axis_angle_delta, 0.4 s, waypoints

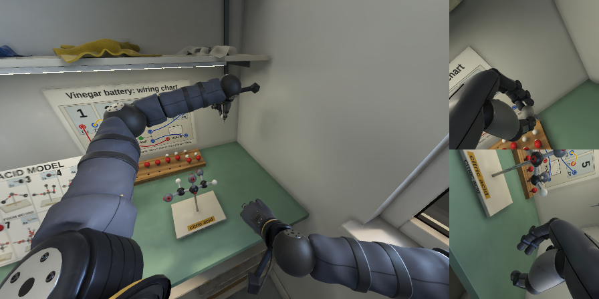R 412 133 119, 55 3 -84, 18 97 15, 33, tips 14 23 125, 23 71 126, 6 71 125, -10 40 66, -22 39 59. L 654 442 341, 23 21 -95, -57 -76 -31, 14, tips 15 -30 124, 24 -59 126, 6 -60 125, -10 -43 56, -22 -42 51. Base. Head 36 34. Camera 122 52 591, 67 49 -56, 58 -81 0

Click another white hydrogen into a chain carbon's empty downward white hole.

right position: 0.0 0.0 0.0; gripper: 3.4; thumb: 0.0 0.0 0.0; index: 0.0 0.0 0.0; middle: 0.0 0.0 0.0; ring: 0.0 0.0 0.0; little: 0.0 0.0 0.0
left position: 0.0 0.0 0.0; gripper: 0.0; thumb: 0.1 -0.9 -0.2; index: -0.1 0.5 -0.1; middle: 0.0 0.5 -0.2; ring: 0.0 0.1 0.1; little: 0.1 0.1 0.1
base: 0.0 0.0 2.6
head: -0.1 0.0
